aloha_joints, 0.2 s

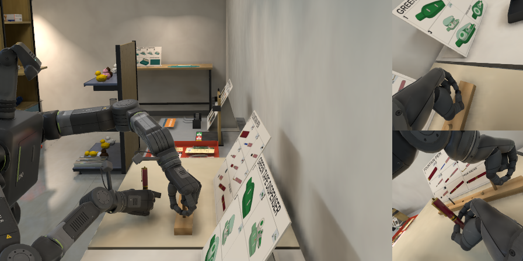R joints 50 42 -60 125 -160 35 -62, 471 26 50, 5 95 -29, 100 -6 -3, 2, tips 17 34 106, 19 58 107, 7 45 63, -10 43 56, -22 41 51. L joints 108 4 -99 72 81 -51 32, 593 -123 44, 0 0 -100, -74 67 0, 2, tips 18 -34 106, 18 -58 108, 6 -45 63, -10 -43 56, -22 -42 50. Torso joints 176. Base. Camera 672 -1421 582, -3 98 -22, 100 3 -1
[1.881, 0.074, -1.734, 1.255, 1.417, -0.894, 0.561, 0.03, 0.018, -0.034, 0.106, 0.018, -0.058, 0.108, 0.006, -0.045, 0.063, -0.010, -0.043, 0.056, -0.022, -0.042, 0.050, 0.880, 0.726, -1.043, 2.176, -2.794, 0.609, -1.081, 0.02, 0.017, 0.034, 0.106, 0.019, 0.058, 0.107, 0.007, 0.045, 0.063, -0.010, 0.043, 0.056, -0.022, 0.041, 0.051, 0.176, 0.000, 0.000, 0.000]

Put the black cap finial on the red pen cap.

[1.956, 0.122, -1.717, 1.321, 1.490, -0.929, 0.532, 0.00, 0.018, -0.039, 0.103, 0.019, -0.051, 0.104, 0.006, -0.045, 0.063, -0.010, -0.043, 0.055, -0.022, -0.042, 0.050, 0.878, 0.725, -1.044, 2.175, -2.793, 0.611, -1.080, 0.00, 0.019, 0.054, 0.096, 0.023, 0.039, 0.094, 0.007, 0.045, 0.063, -0.011, 0.042, 0.056, -0.021, 0.041, 0.051, 0.175, 0.000, 0.000, 0.000]
